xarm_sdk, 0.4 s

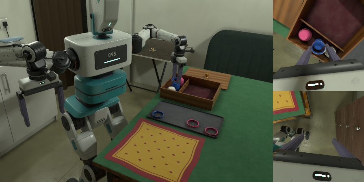R 277 -426 228, 0 0 -100, 0 -100 0, 128. L 199 490 87, 0 0 -100, 90 -44 0, 63. Base. Camera 1089 -714 766, -64 61 -47, 68 74 3
right.set_servo_cartesian([276.7, -425.8, 228.0, -180.0, 0.0, 0.0])
right.set_gripper_position(850)
left.set_servo_cartesian([199.1, 489.8, 86.7, -179.8, -0.2, 63.9])
left.set_gripper_position(419)
base.move(0.0, 0.0, 0.0)

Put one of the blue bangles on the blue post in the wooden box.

right.set_servo_cartesian([276.8, -425.7, 228.1, -180.0, 0.0, 0.0])
left.set_servo_cartesian([200.0, 490.0, 45.4, -179.9, -0.2, 63.5])
left.set_gripper_position(401)
